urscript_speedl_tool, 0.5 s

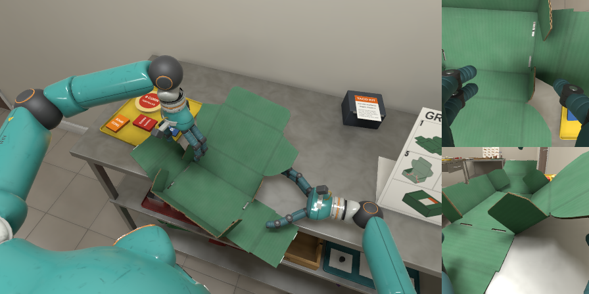R 156 718 394, -93 15 33, 32 -4 95, 126, tips 0 -90 136, 12 89 138, -12 88 138. L -97 615 486, 7 100 -4, -81 8 58, 89, tips 0 54 145, 12 -52 146, -12 -53 146. Base. Camera 1633, 0 79 62, 100 0 0

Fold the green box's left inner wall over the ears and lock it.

speedl(in_tool([-0.013, -0.059, 0.026, -0.17, -0.01, 0.03]), a=5) # right
rq_move(0) # right
set_thumb([0.000, -0.008, -0.009]) # right
set_index([0.000, 0.010, -0.007]) # right
set_middle([0.000, 0.010, -0.007]) # right
speedl(in_tool([-0.010, -0.071, 0.164, -0.12, 0.00, 0.00]), a=5) # left
rq_move(73) # left
set_thumb([0.000, 0.000, 0.000]) # left
set_index([0.000, 0.000, 0.000]) # left
set_middle([0.000, 0.000, 0.000]) # left
set_base([0.000, 0.000, 0.000])
